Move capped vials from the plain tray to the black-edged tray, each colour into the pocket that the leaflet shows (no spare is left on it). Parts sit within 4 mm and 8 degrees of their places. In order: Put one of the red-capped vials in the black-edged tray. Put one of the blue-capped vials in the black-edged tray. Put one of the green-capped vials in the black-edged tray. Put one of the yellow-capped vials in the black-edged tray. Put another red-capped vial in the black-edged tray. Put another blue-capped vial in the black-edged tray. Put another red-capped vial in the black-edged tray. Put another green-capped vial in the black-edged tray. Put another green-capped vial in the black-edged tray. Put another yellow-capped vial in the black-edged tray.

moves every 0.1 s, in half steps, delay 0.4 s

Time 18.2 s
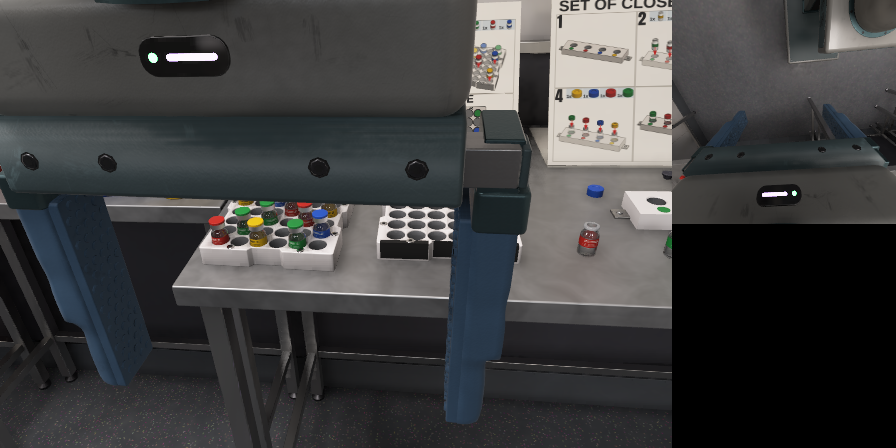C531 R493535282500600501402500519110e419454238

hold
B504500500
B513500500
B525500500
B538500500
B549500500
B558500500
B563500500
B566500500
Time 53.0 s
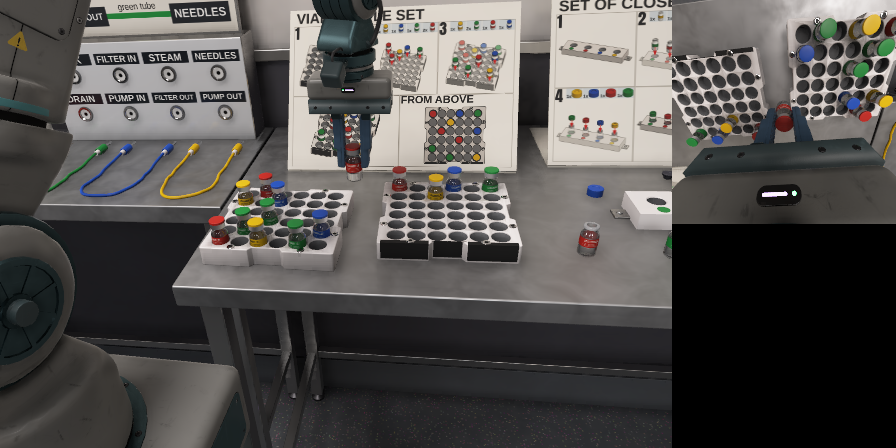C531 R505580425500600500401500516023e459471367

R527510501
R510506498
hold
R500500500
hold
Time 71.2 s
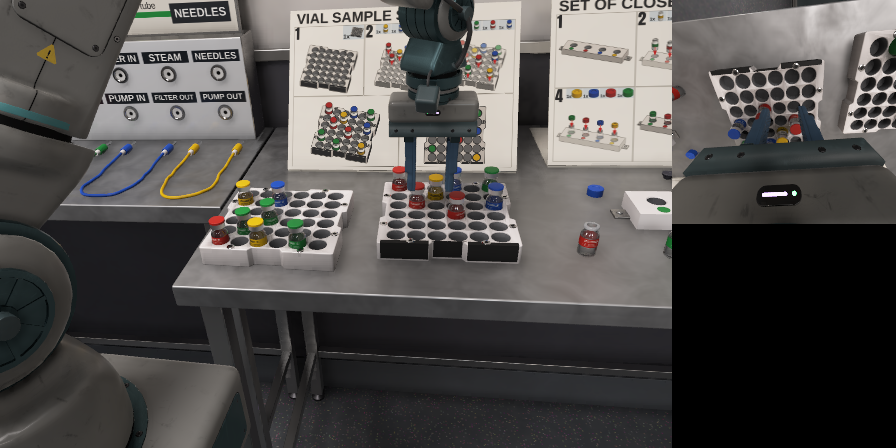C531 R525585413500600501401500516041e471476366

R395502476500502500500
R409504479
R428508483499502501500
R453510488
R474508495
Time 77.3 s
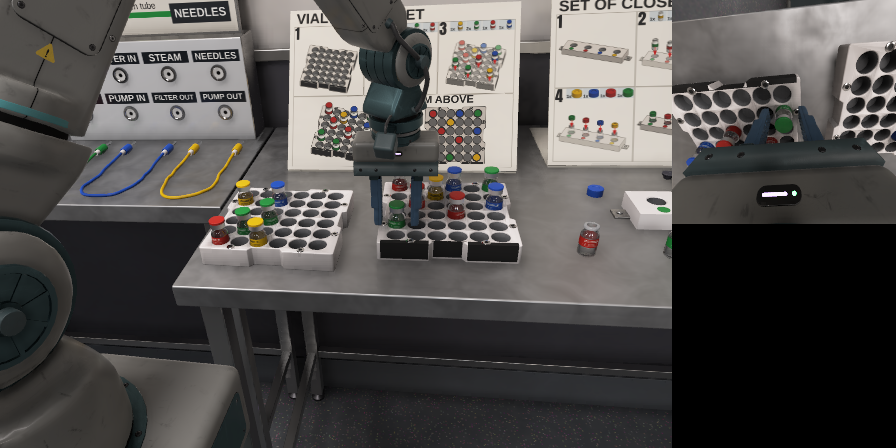C531 R516598412501600501401500515041e469477370

R459476505
R434488511499502501500
R414490514
R398494515500502500500
R393498516500502500500
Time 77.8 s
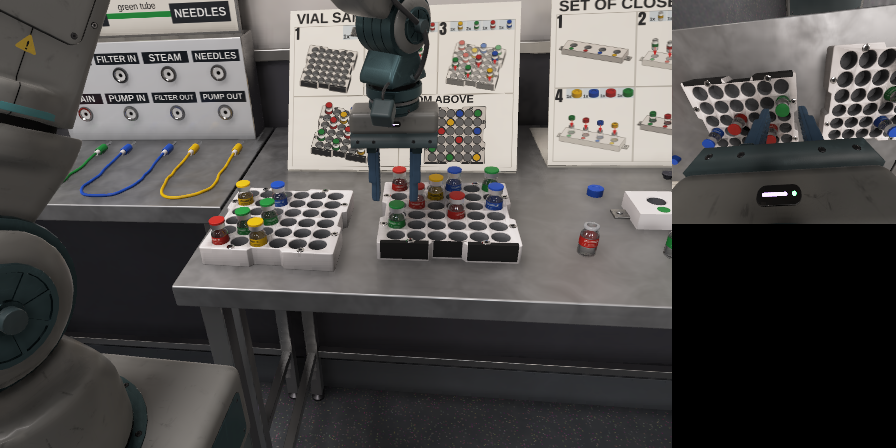C531 R515588412501600501401500515041e465472365

R393500516
R396500515499502501500
R410504512
R428508511500502500500
R453510508
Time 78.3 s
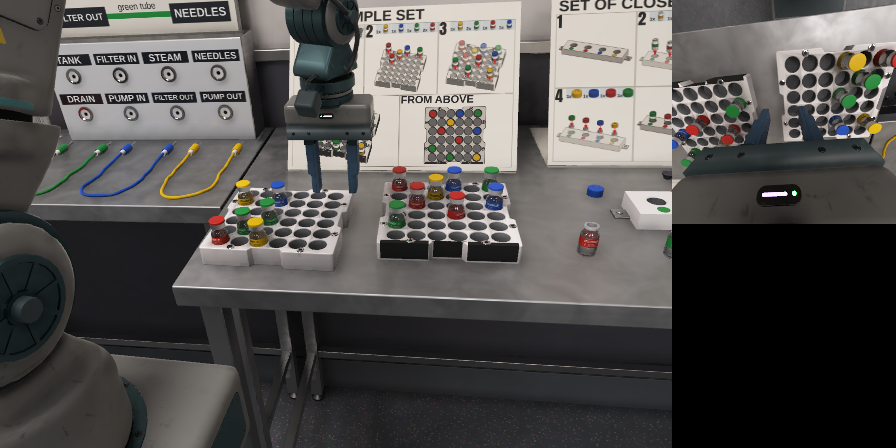C531 R492585416500600501401500517041e453467363

R472508503
R487504502
hold
hold
hold
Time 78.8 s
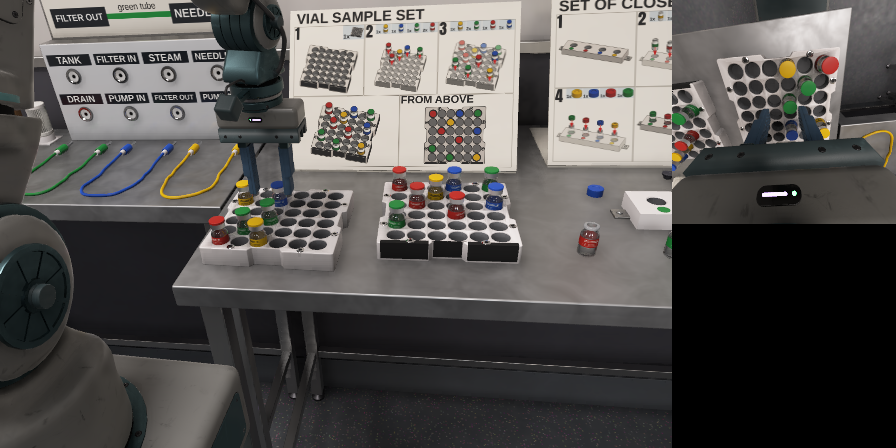C531 R471586419500600501402500518041e444466362

hold
R501520501
R501540501
R500550500
R500542500
R500528500500500500500
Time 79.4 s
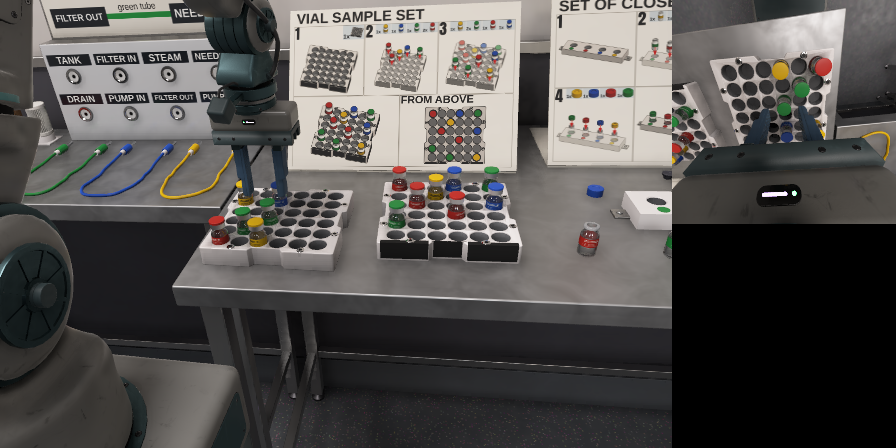C531 R469587419500600501402500518041e444466363

R500516500500500500460
hold
hold
hold
R499484499
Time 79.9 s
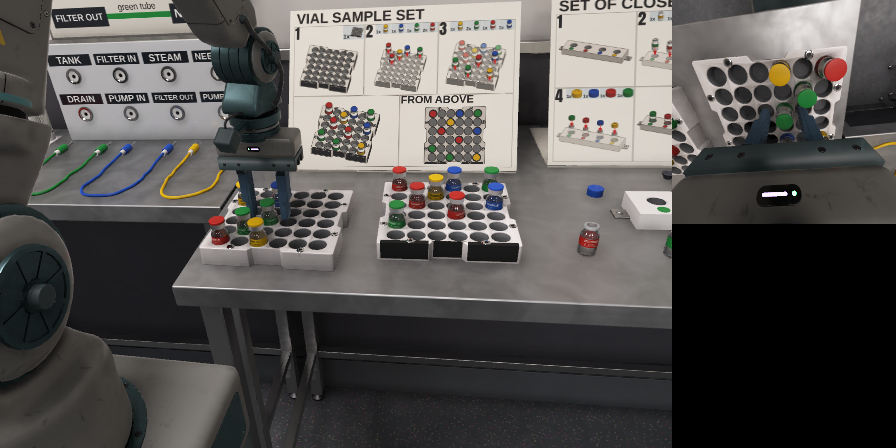C531 R469597420500600500402500518041e446470369

R499466499
R500446500
R504436499
R521440495
R541452490
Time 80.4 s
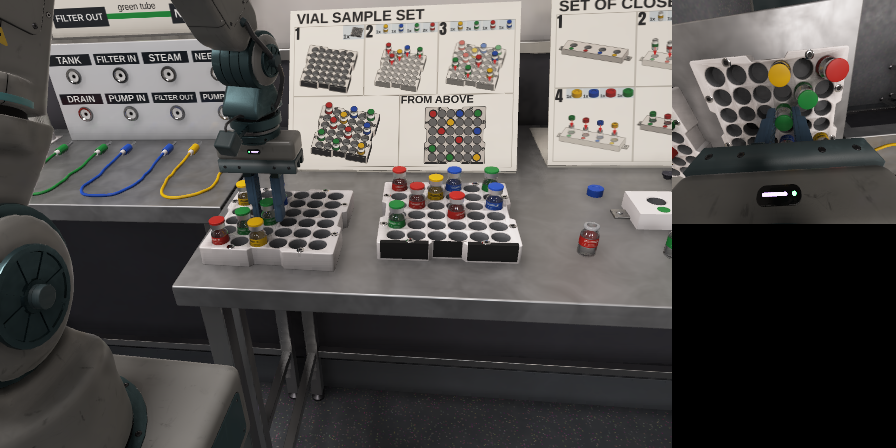C531 R469597420500600500402500518022e445470369

R570470482499498501500
R592484475
R606494472500498500500
R609500472e537510505
R610500470
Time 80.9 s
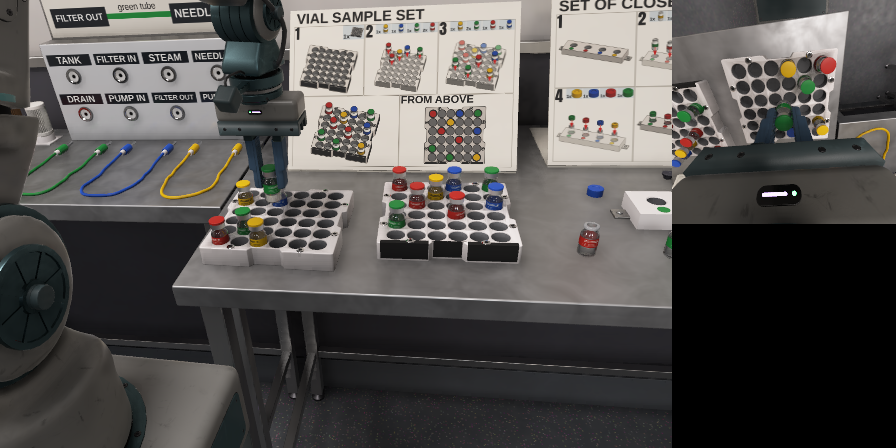C531 R473582419500600501402500518022e445464360

R610500470501498499500
R611500469
R610502470
R594506475499498499500
R575512481
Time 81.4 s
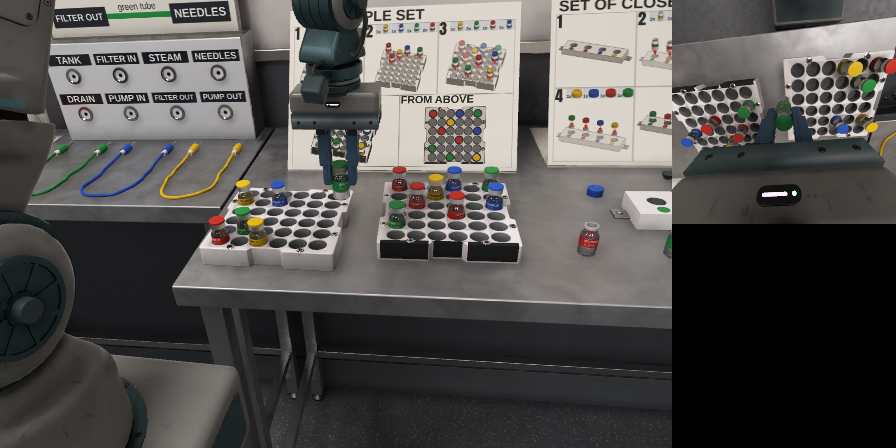C531 R497580412500600500401500517022e455466360

R548512488
R527510493
hold
R503502500
R500500500
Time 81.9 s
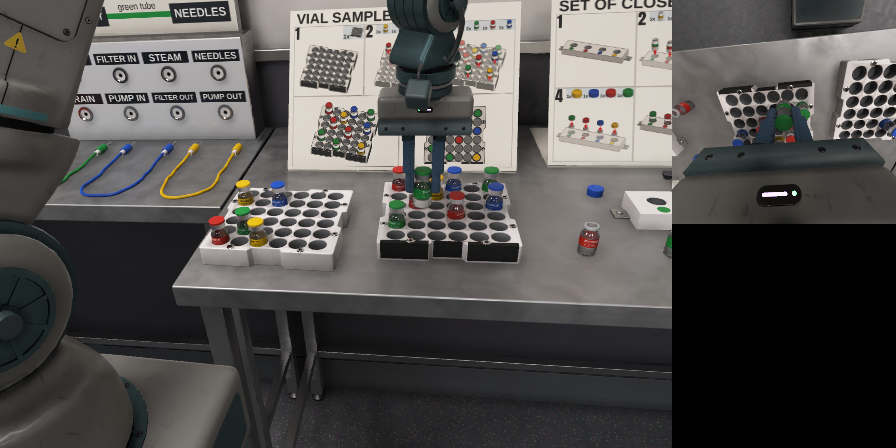C531 R525581404500600500401500515022e468471361

hold
hold
R501522501
R501544504
R501556504
R500554500
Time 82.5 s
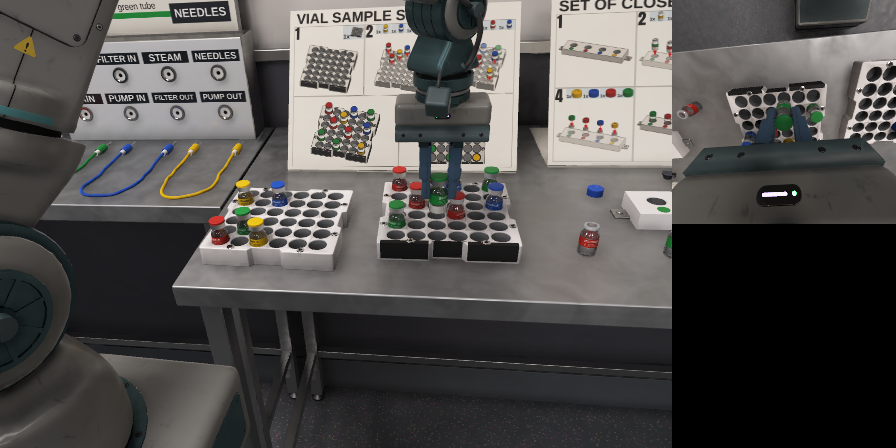C531 R529583403501600500401500515022e470473362

R499544499
R500532500
R500516500
R499508499501500501518
hold
